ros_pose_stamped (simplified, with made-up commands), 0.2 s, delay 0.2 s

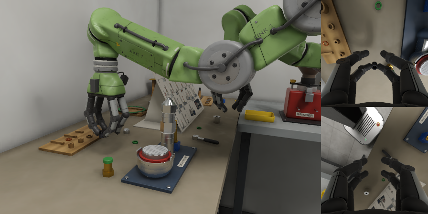R 261 -67 120, 0 0 -100, 71 71 0, 31, tips 18 -23 146, 18 24 147, -18 24 147, -18 -24 147. L 467 257 79, 0 1 -100, -99 -15 0, 25, tips 19 21 147, 18 -20 147, -18 -13 146, -18 14 147. Base. Camera -9 682 287, 57 -79 -22, -81 -59 3
right_pose: {position: {x: 0.2607, y: -0.0665, z: 0.1202}, orientation: {x: 0.383, y: 0.924, z: 0.000, w: 0.000}}
right_gripper: {position: 0.0312}
right_thumb: {thumb_x: 0.0183, thumb_y: -0.0234, thumb_z: 0.1465}
right_index: {index_x: 0.0184, index_y: 0.0238, index_z: 0.1468}
right_middle: {middle_x: -0.0184, middle_y: 0.0236, middle_z: 0.1467}
right_ring: {ring_x: -0.0184, ring_y: -0.0238, ring_z: 0.1468}
left_pose: {position: {x: 0.4673, y: 0.2567, z: 0.0789}, orientation: {x: -0.757, y: 0.654, z: 0.002, w: 0.004}}
left_gripper: {position: 0.0249}
left_thumb: {thumb_x: 0.0185, thumb_y: 0.0208, thumb_z: 0.1470}
left_index: {index_x: 0.0184, index_y: -0.0201, index_z: 0.1468}
left_middle: {middle_x: -0.0184, middle_y: -0.0129, middle_z: 0.1464}
left_ring: {ring_x: -0.0184, ring_y: 0.0138, ring_z: 0.1466}
base: {forward: 0.0000, left: 0.0000, turn_left: 0.000}

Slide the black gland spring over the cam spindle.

right_pose: {position: {x: 0.2614, y: -0.0666, z: 0.1202}, orientation: {x: 0.383, y: 0.924, z: 0.001, w: 0.000}}
right_gripper: {position: 0.0313}
right_thumb: {thumb_x: 0.0182, thumb_y: -0.0236, thumb_z: 0.1465}
right_index: {index_x: 0.0184, index_y: 0.0237, index_z: 0.1470}
right_middle: {middle_x: -0.0184, middle_y: 0.0233, middle_z: 0.1466}
right_ring: {ring_x: -0.0184, ring_y: -0.0237, ring_z: 0.1468}
left_pose: {position: {x: 0.4470, y: 0.1701, z: 0.1018}, orientation: {x: -0.757, y: 0.654, z: 0.002, w: 0.000}}
left_thumb: {thumb_x: 0.0185, thumb_y: 0.0207, thumb_z: 0.1470}
left_index: {index_x: 0.0184, index_y: -0.0204, index_z: 0.1469}
left_middle: {middle_x: -0.0184, middle_y: -0.0056, middle_z: 0.1436}
left_ring: {ring_x: -0.0184, ring_y: 0.0066, ring_z: 0.1439}
base: {forward: 0.0000, left: -0.0001, turn_left: 0.000}
